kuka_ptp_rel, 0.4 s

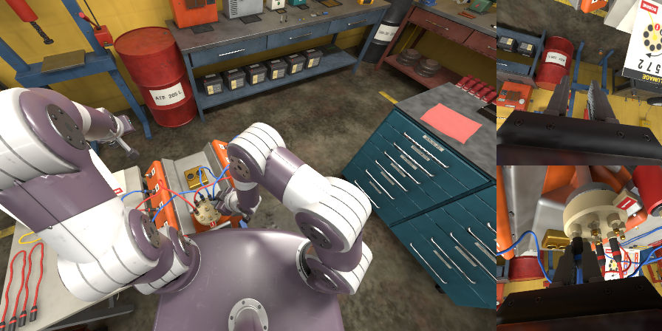R joints -48 28 43 112 -15 -46 -1, 299 134 1027, 30 60 -74, -89 46 1, 15. L joints 31 -4 25 112 -7 4 8, 447 426 1274, 58 36 -73, -53 85 0, 32. Torso joints 882. Base. Head 0 57. Camera 11 2 1744, 54 0 -84, 0 -100 0

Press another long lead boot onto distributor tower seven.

R: PTP_REL {A1 0.03, A2 2.19, A3 0.76, A4 -1.75, A5 0.24, A6 -1.13, A7 -0.40}
R: GRIP(0.0)
L: PTP_REL {A1 0.01, A2 0.16, A3 -0.05, A4 -0.10, A5 0.09, A6 0.03, A7 -0.10}
